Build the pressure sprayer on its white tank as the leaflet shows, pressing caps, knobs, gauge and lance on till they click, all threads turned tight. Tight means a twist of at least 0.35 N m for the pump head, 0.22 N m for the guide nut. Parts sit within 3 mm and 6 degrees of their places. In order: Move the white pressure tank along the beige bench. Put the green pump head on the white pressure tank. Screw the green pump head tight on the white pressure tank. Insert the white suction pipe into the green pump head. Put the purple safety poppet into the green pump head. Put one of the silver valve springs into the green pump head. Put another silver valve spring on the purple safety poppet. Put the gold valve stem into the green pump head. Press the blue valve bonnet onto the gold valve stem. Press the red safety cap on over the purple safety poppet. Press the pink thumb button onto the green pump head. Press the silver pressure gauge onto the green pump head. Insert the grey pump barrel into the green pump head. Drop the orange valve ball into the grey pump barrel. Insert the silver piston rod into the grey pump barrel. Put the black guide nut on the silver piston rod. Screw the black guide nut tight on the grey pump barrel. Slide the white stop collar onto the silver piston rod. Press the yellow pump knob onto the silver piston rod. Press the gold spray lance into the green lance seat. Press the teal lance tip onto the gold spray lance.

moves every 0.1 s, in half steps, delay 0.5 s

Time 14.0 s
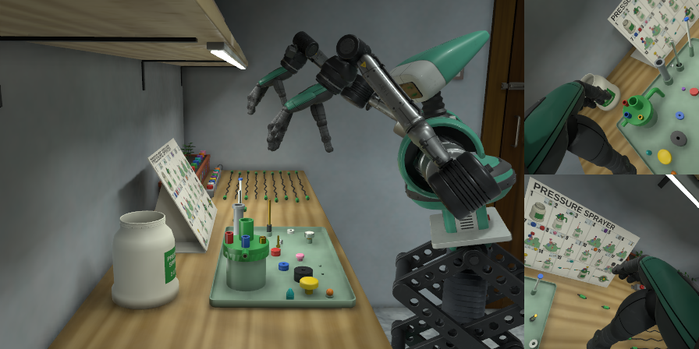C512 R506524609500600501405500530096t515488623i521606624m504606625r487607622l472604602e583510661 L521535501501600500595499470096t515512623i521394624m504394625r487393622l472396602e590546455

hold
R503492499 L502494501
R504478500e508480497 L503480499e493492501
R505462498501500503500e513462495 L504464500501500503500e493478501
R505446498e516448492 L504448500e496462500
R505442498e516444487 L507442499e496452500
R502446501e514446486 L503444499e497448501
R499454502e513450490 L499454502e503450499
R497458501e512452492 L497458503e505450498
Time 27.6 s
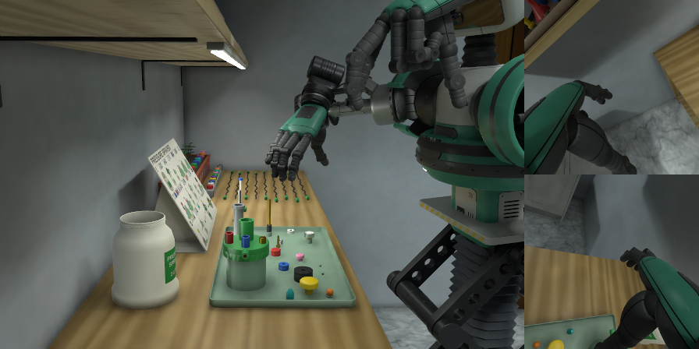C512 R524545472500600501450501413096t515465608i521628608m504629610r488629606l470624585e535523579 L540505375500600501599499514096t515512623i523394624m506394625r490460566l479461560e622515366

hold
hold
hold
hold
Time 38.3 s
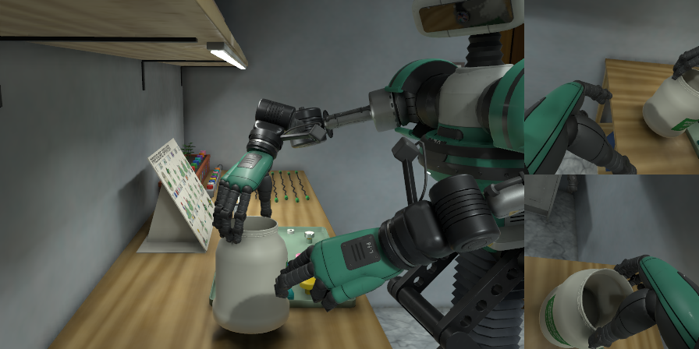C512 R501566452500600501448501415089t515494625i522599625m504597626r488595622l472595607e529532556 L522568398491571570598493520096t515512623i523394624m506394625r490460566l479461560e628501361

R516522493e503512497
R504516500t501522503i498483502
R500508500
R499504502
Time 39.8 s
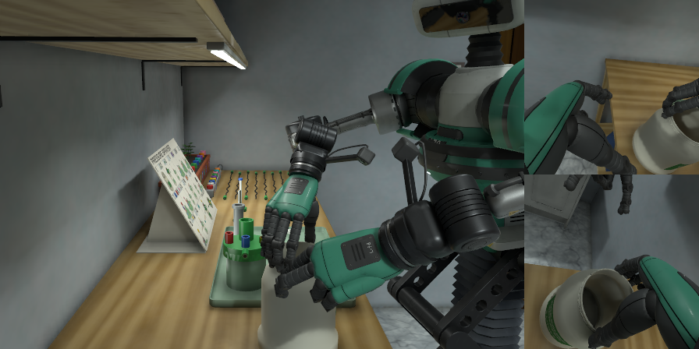C512 R518574443500600500454500411089t515494625i521599625m504597626r488595622l472595607e530536551 L522568398491571570598493520096t515512623i523394624m506394625r490460566l479461560e628501361

R502500501t500509502i500492502m500497500
Rt500501500i500501500m500501500
Rt501500500i500501500r500501500l500501500
R499500502t500499500i500501500m500502500r500502500l500502499
Ri500501500m500502500r500503500l500503499
Rt500498499i500502500m500503500r500504500l500504498
Rt500491496i500508497m500510498r500514498l499511494
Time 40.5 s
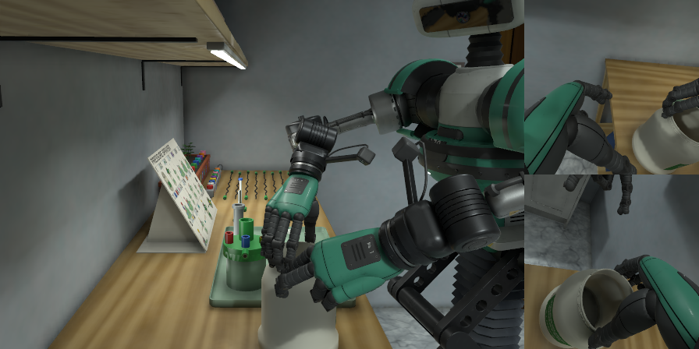C512 R518574443500600500454500411091t515493624i521599625m504597626r488595622l472595607e530536551 L522568398491571570598493520096t515512623i523394624m506394625r490460566l479461560e628501361

Rt500486493i500514492m500515494r500518494l500514491
Rt499486492i500516489m500515492r500515494l500516489
Rt497493495i500508494r500510494
Rt500497498i500502499
Ri500498502
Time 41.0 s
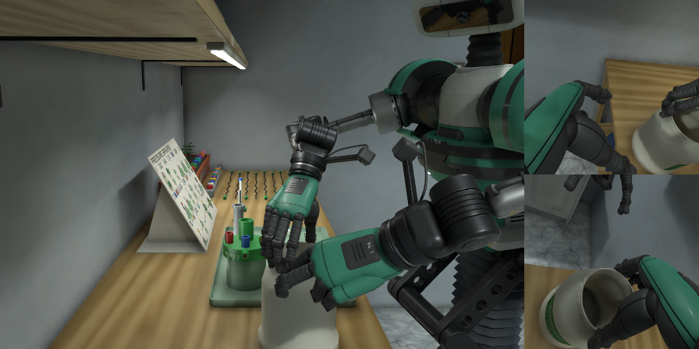C512 R518574443500600500454500411096t515490624i521606624m504602626r488599622l472598606e530536551 L522568398491571570598493520096t515512623i523394624m506394625r490460566l479461560e628501361

R500496500
R501492503
R501476503
R500454500
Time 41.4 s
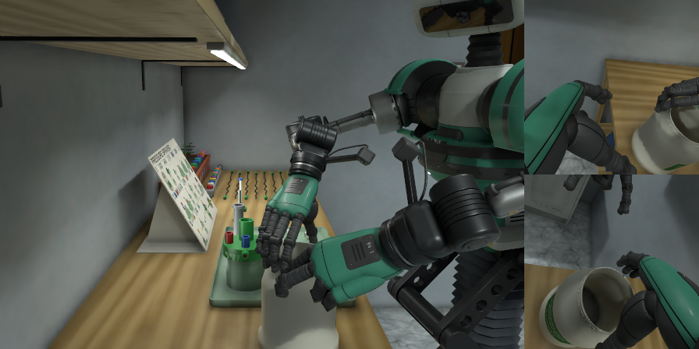C512 R518574443500600500454500411096t513476616i521620615m503618618r488618615l472615594e530536551 L522567398491571570598493520096t515512623i523394624m506394625r490460566l479461560e628501361

R501430498
R500412500
R496420509
R490444524
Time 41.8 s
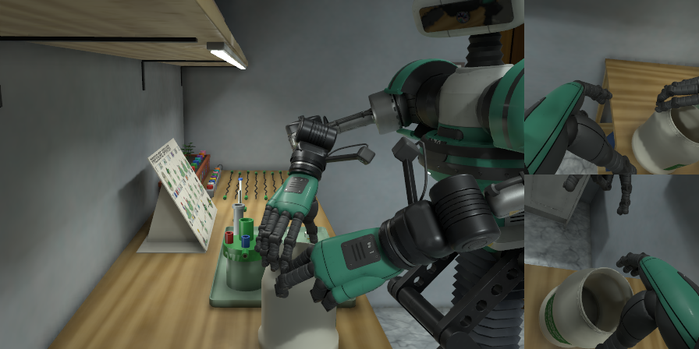C512 R518573444500600500454500411096t515475616i521618617m503619617r488619614l472616594e529536551 L522568398491571570598493520096t515512623i523394624m506394625r490460566l479461560e628501361

R480480548
R470510574
R465528591e525508588
R463534595e530506590
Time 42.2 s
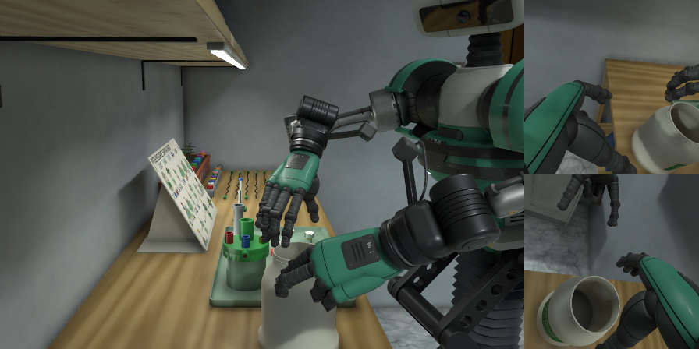C512 R518559444500600500454500411096t515475616i521618617m503619617r488619614l472616594e527529550 L522567398491571570598493520096t515512623i523394624m506394625r490460566l479461560e628501361

R464536593e536506586
R465536591
R465534591
R464534593
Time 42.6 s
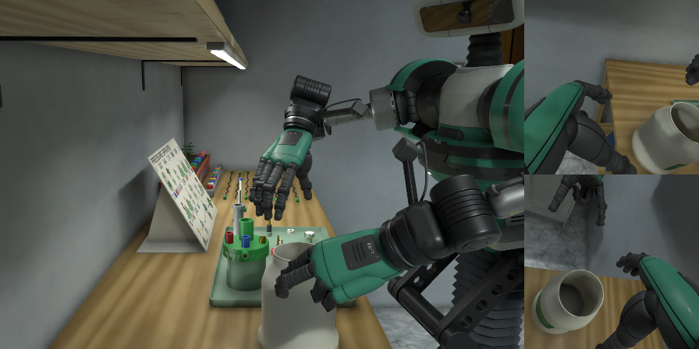C512 R513556455500600500454500411096t515475616i521618617m503619617r488619614l472616594e530530562 L522568397491571570598493520096t515512623i523394624m506394625r490460566l479461560e628501361

R463532595
R463528595
R463528595
R464528593
